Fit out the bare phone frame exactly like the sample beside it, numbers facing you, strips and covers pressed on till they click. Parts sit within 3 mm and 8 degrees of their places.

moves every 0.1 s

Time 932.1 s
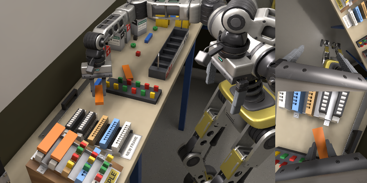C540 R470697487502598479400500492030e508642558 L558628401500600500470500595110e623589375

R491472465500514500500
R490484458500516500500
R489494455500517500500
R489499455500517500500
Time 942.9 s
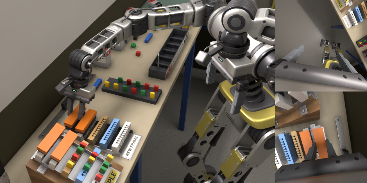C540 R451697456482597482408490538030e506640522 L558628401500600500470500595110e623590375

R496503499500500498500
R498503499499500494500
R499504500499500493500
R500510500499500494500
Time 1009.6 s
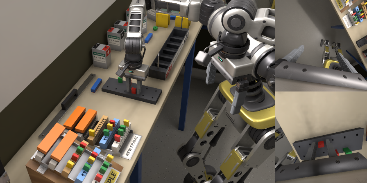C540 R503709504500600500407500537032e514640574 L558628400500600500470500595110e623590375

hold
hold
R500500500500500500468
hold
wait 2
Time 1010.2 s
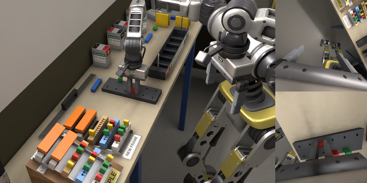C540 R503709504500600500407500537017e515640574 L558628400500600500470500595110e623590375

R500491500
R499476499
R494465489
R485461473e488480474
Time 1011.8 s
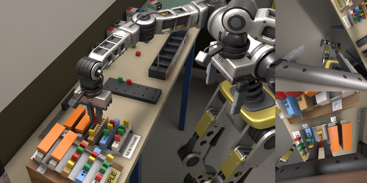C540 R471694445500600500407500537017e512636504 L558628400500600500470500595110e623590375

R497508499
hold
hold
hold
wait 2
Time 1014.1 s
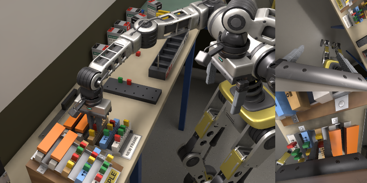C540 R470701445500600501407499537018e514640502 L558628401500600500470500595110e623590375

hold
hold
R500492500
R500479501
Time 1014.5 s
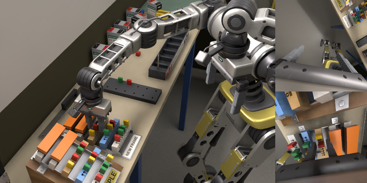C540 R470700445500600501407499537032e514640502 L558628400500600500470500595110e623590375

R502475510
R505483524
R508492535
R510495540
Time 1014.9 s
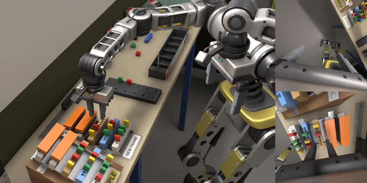C540 R472692454499600501407499537032e508635516 L558628401500600500470500595110e623590375

R512497549
R513498558
R514499563
R515500563500500499500
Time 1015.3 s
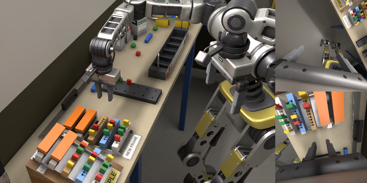C540 R477691474499600501407499537032e505633544 L558628400500600500470500595110e623590375

R515501562e512498564
R514502562500500499500e517498560
R514504562e522499557
R514507560500500499500
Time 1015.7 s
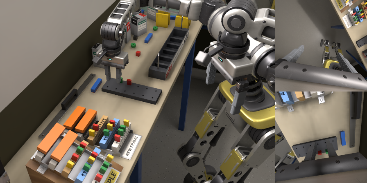C540 R485692504499600500407499537032e513632570 L558628400500600500470500595110e623590375

R513511554
R510516543
R505521524
R502521509
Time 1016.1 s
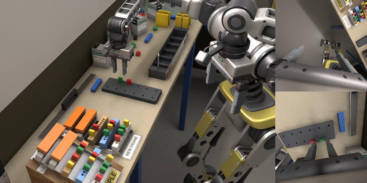C540 R489698522500600500407500537032e522636585 L558628401500600500470500595110e623590375

R501513502500500500500
hold
hold
hold
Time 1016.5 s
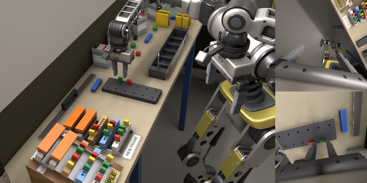C540 R489702522500600500407500537032e523637585 L558628401500600500470500595110e623590375

hold
R499508500
R499517500
R500518500
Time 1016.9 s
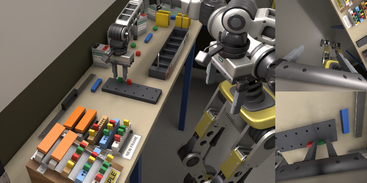C540 R489706522500600500407500537032e522638585 L558628401500600500470500595110e623590375

R500513501
R500507500
hold
hold
hold
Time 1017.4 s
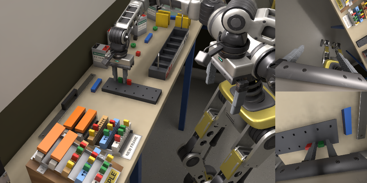C540 R489709522500600500407500537032e522639585 L558628400500600500470500595110e623590375

R500500500500500500468
hold
hold
hold
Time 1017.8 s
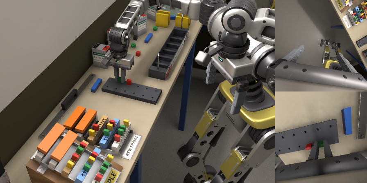C540 R489709522500600500407500537017e522639585 L558628400500600500470500595110e623590375

R500492500
R500479500
R498467491
R495461475
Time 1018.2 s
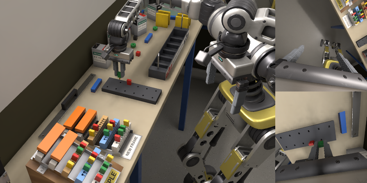C540 R489699519500600500407500537017e522637585 L558628401500600500470500595110e623590375

R491466459e478485468
R489477449e474486456
R488488444
R487494441
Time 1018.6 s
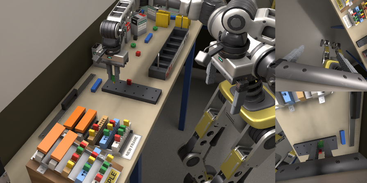C540 R483690497500600500407500537017e511632567 L558628400500600500470500595110e623589375

R487497441
R487500441
R487502441
R487502441
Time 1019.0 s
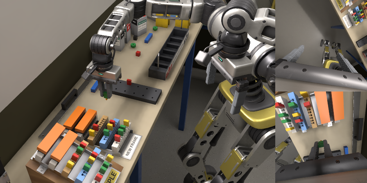C540 R478689472501600500407500537017e505632541 L558628401500600500470500595110e623589375

R487503444
R488505449
R491510462
R495516479
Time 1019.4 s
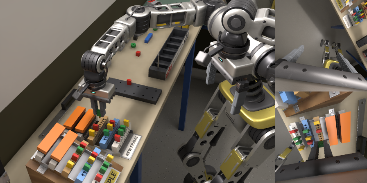C540 R473692452501600500407500537017e508634517 L558628400500600500470500595110e623589375

R497516493
R498509499
hold
hold
hold
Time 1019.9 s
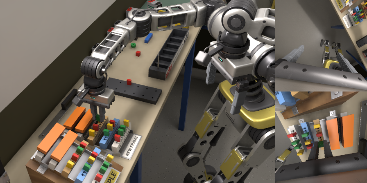C540 R473696452500600500407500537017e508637514 L558628400500600500470500595110e623589375

hold
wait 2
R500503501501500500500
R500506501
R501508501501500500500
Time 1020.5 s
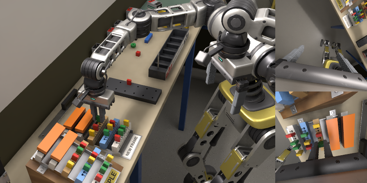C540 R473697452500600501407500537017e509637514 L558628400500600500470500595110e623589375

R500509500
R500511500
R500513500
R500514501
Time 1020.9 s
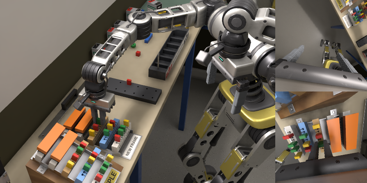C540 R473700452500600501407499537017e509639513 L558628401500600500470500595110e623589375

R500515501
R500515501
hold
R500508501
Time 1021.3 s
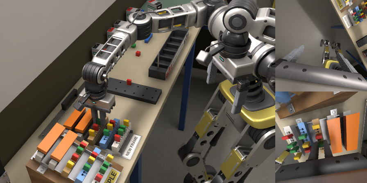C540 R473701452499600501407499537017e509639514 L558628401500600500470500595110e623589375

R500502501
R500501501
hold
hold
hold
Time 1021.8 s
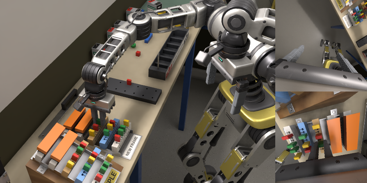C540 R473701452500600501407500537017e509639514 L558628400500600500470500595110e623590375

R500501500500500500515
hold
hold
hold
R500497501
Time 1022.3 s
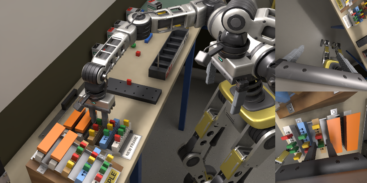C540 R473701452500600501407500537032e509639514 L558628401500600500470500595110e623589375

R500485502
R502474507
R509477524
R516488543
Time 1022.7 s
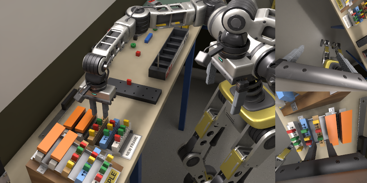C540 R474694454500600501407499537032e507635521 L558628400500600500470500595110e623589375

R520495555
R522497561e499491569
R524499563
R525500564
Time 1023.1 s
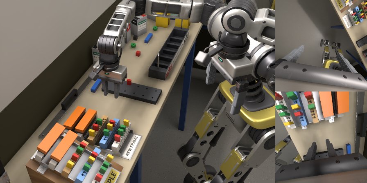C540 R484691481499600501407499537032e506632550 L558628400500600500470500595110e623590375

R524502565500500499500
R523504565
R522508560
R520512553
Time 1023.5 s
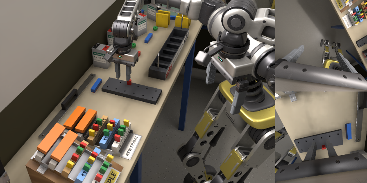C540 R494693508499600500407499537032e516633577 L558628401500600500470500595110e623590375

R515518538
R508523520
R503519507
R500509501
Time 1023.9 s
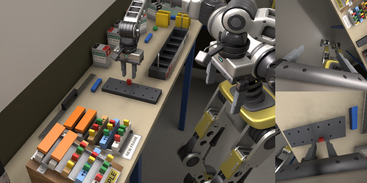C540 R499701519500600500407500537032e523637586 L558628400500600500470500595110e623590375

hold
hold
hold
R499504499
R498509499499501500500
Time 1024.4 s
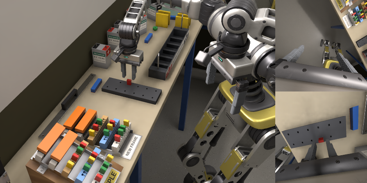C540 R498702518500600500407500537032e523637585 L558628401500600500470500595110e623590375

R499513499
R500514500
R500512500
R500509500
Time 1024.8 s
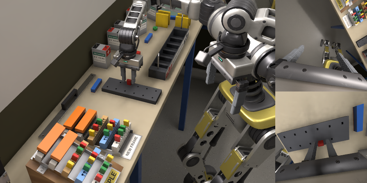C540 R498707518500600500408500538032e522639585 L558628401500600500470500595110e623590375

hold
hold
hold
R500500500500500500468
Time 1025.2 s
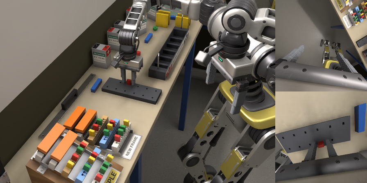C540 R498709518500600500408500538032e522639585 L558628400500600500470500595110e623590375

hold
hold
hold
R500492499
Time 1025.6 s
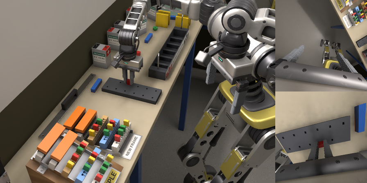C540 R498708518500600500408500538017e522639585 L558628400500600500470500595110e623590375

R499478498e499490500
R496466488e494484491
R490461472
R484466456
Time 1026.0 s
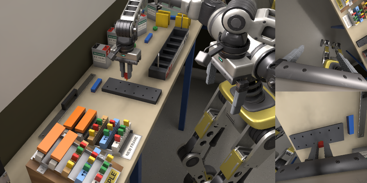C540 R496696512500600500408500538017e519634581 L558628401500600500470500595110e623590375

R479477445
R478490440
R478497438
R478500438
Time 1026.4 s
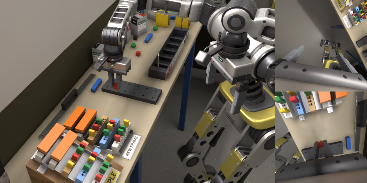C540 R485689484501600500408501538017e508631556 L558628401500600500470500595110e623590375

R477501438
R478503441
R480506447
R484510460
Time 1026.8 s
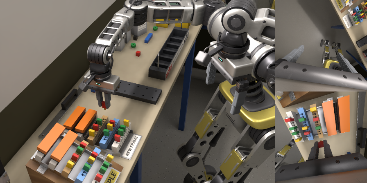C540 R477691460501600500408501538017e505633529 L558628400500600500470500595110e623590375

R490516478
R495517492
hold
hold
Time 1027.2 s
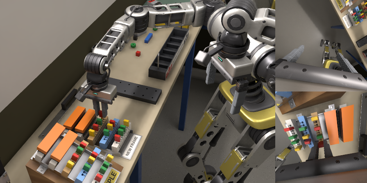C540 R475696456500600500408500538017e507636521 L558628401500600500470500595110e623590375

R500500500
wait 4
R500504499501499500500
R500507499
R500509499
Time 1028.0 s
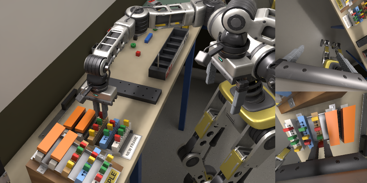C540 R475697456500600501407500537017e507637520 L558628400500600500470500595110e623590375

R499509500
R500510500
R500513500
R500515500500500500500
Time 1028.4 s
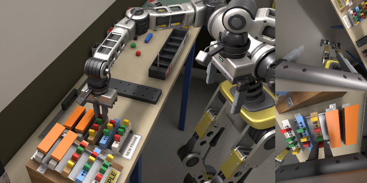C540 R475700456500600500407500537017e507638520 L558628401500600500470500595110e623590375

R500516501
R500516501
hold
R500510501
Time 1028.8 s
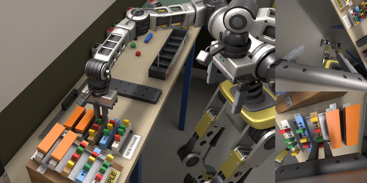C540 R475701456499600500407499537017e507639520 L558628401500600500470500595110e623590375

R500504501
R500503501
hold
hold
hold
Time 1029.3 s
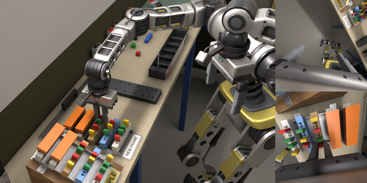C540 R475701456499600500407499537017e507639520 L558628400500600500470500595110e623590375

R500502500500500500515
hold
hold
hold
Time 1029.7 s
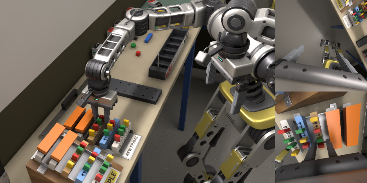C540 R475701456499600500407499537032e507639520 L558628400500600500470500595110e623590375

R500498501
R500488501
R502476500
R510465500
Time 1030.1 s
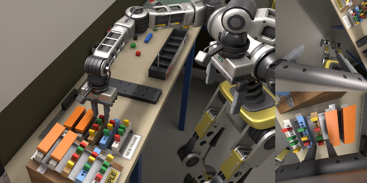C540 R475696456499600500407499537032e507636521 L558628401500600500470500595110e623590375

R518462500
R513475501
R505492501500500499500
hold
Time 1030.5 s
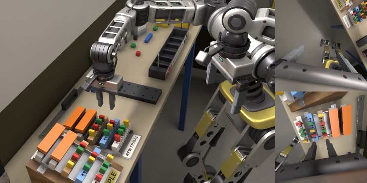C540 R480685456499600500407500537032e506631524 L558628401500600500470500595110e623590375

hold
R513488500500500500540
R525477501500500500540
R524477501500500500540e501482508
